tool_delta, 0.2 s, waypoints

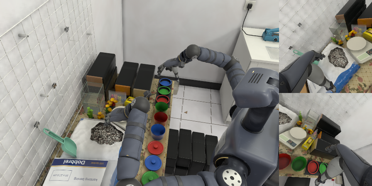R 188 801 1022, 0 100 0, -88 0 48, 96, tips 15 -12 123, 23 106 124, 6 106 125, -10 40 66, -22 39 60. L -63 814 671, 0 100 0, 88 0 -48, 96, tips 15 12 123, 21 -106 124, 4 -106 125, -13 -107 122, -28 -104 102. Base. Camera 1044, 2 67 74, 100 -3 0

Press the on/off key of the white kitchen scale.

R501499500500500500500t500500500i499500500m500500500r499500501l501500500 L500502499500500500500 B532500483
